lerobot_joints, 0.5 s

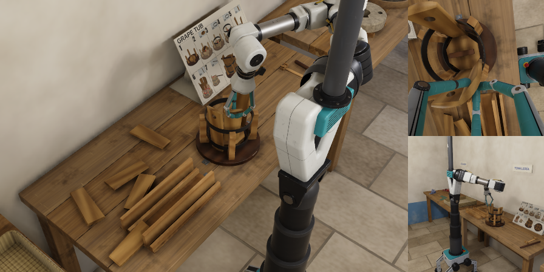R joints 70 61 -81 130 -113 87 109, 375 -189 230, 16 -1 -99, -75 65 -13, 6, tips 0 -17 198, 3 4 197, -6 4 197. Torso joints 522. Base. Camera -389 896 1459, 45 -54 -71, -77 -64 0
{"j1.pos": 69.5, "j2.pos": 60.7, "j3.pos": -81.1, "j4.pos": 129.6, "j5.pos": -112.7, "j6.pos": 86.8, "j7.pos": 109.3, "grip.pos": 4, "thumb_x.pos": 0.0, "thumb_y.pos": -17.0, "thumb_z.pos": 198.3, "index_x.pos": 2.5, "index_y.pos": 3.8, "index_z.pos": 197.4, "middle_x.pos": -6.0, "middle_y.pos": 3.9, "middle_z.pos": 197.4, "t1.pos": 522.0, "forward.pos": 0.0, "left.pos": 0.0, "turn_left.pos": 0.0}

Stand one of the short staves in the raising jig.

{"j1.pos": 69.0, "j2.pos": 60.4, "j3.pos": -83.4, "j4.pos": 128.9, "j5.pos": -115.1, "j6.pos": 85.1, "j7.pos": 109.7, "grip.pos": 5, "thumb_x.pos": 0.0, "thumb_y.pos": 1.1, "thumb_z.pos": 191.8, "index_x.pos": -13.5, "index_y.pos": -15.2, "index_z.pos": 187.4, "middle_x.pos": 9.8, "middle_y.pos": -7.6, "middle_z.pos": 190.1, "t1.pos": 522.1, "forward.pos": 0.0, "left.pos": 0.0, "turn_left.pos": 0.0}
